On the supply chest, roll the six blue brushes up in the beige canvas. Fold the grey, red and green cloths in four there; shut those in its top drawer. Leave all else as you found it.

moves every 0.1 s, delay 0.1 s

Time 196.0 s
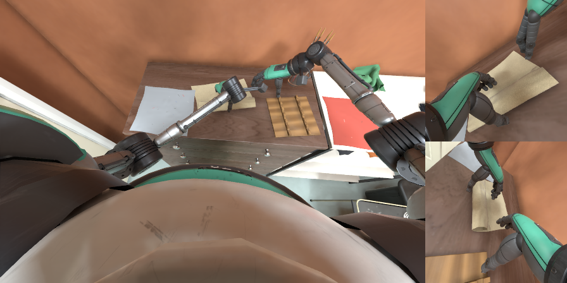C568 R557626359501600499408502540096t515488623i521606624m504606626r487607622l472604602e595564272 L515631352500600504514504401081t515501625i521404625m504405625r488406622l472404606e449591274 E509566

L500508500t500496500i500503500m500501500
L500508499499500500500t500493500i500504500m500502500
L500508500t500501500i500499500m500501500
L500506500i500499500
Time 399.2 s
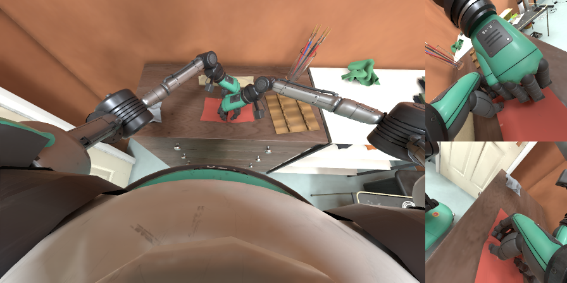C568 R516637331502600500400502506016t515531624i521562625m504562625r487559622l472560609e596561277 L518636356499600500400499506014t515469625i521439626m504439625r488443622l472439609e446573295 E506566

Rt500504500i500495500m500496500r500495500l500495500 Lt500493499i500506499m500504500r500506500l500505500
Rt500505500i500495500m500495500r500495500l500495500 L500504500t500493499i500506500m500505500r500506499l500505500
Rt500505500i500494500m500495500r500494500l500495500 Lt499493500i500506500m500506500l501505500
Rt500506500i500494500m500495500r500494500l500495500 L499504500t499498499i500506499l501505500
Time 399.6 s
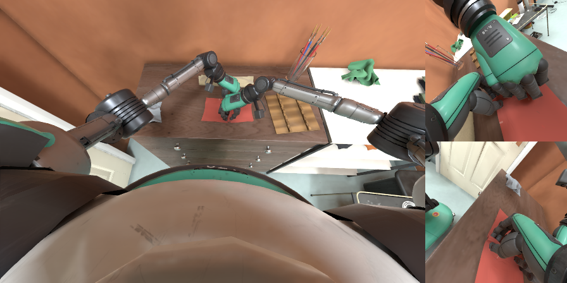C568 R516637331502600500400502506007t514534625i521557626m504556625r487552622l472553609e596561277 L518636356499600500400499506005t516464625i521445626m504444626r487452622l472447609e446573295 E506566

Rt501508499m500495500 Li500508498m500506499
Rt501507499i500499499m500495500 Lt500490497i499505498m500502498
Rt501504499m500494500 Lt500484496i499506498m500502498
Rt502508498i500494498m501498499 Lt500482495i499506497
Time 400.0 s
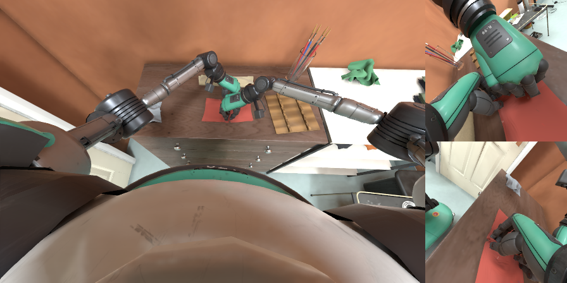C568 R516636331502600500400502506003t514535626i521554626m504552626r487549623l472549609e596561277 L518636356499600500400499506003t516466625i522449626m504448625r487453621l473451609e446573295 E506566

Rt502512497i500492498m501498498 Lm500502499
Rt503516495i499491497m501497497
hold
hold
